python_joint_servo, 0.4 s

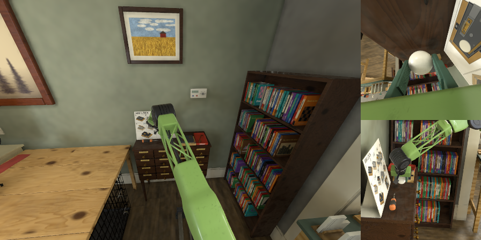R joints -7 60 64 -38 74 -54, 1046 -24 56, -14 -61 -78, 98 -22 0, 50. Torso joints 632. Camera 29 169 744, 86 -26 -43, -29 -96 0
arm.servo_j([-0.119, 1.054, 1.126, -0.656, 1.292, -0.936])
arm.gripper.move(0.050)
torso.move(0.632)

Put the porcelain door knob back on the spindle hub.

arm.servo_j([0.051, 0.920, 1.237, -0.267, 1.051, -1.255])
arm.gripper.move(0.041)
